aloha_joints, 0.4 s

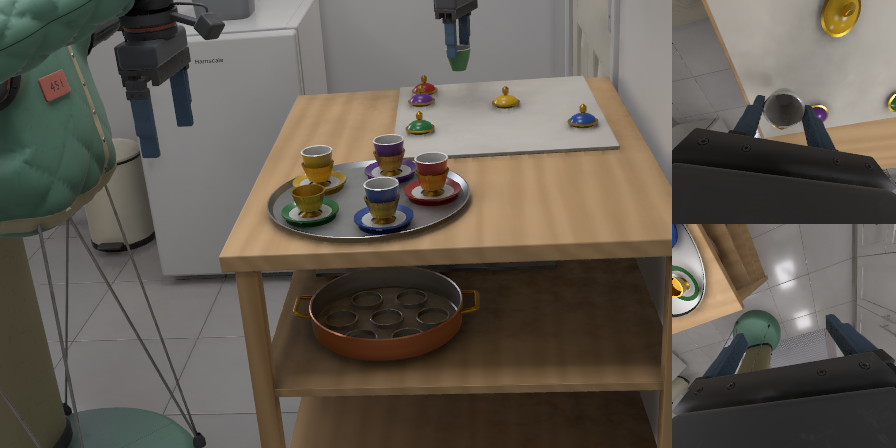R joints 106 82 -82 130 -73 107 -130, 512 -430 244, 0 0 -100, 0 -100 0, 110. L joints 116 62 -119 95 101 -82 10, 793 489 107, 0 0 -100, -34 -94 0, 53. Torso joints 577. Base. Camera 973 -1500 594, -22 89 -40, 98 19 -9
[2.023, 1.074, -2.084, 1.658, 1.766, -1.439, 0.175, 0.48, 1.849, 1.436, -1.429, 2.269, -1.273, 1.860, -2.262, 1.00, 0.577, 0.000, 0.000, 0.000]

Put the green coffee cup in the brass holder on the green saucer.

[2.044, 1.014, -2.067, 1.791, 1.788, -1.434, 0.356, 0.39, 1.848, 1.436, -1.430, 2.269, -1.274, 1.859, -2.262, 1.00, 0.577, 0.000, 0.000, 0.000]
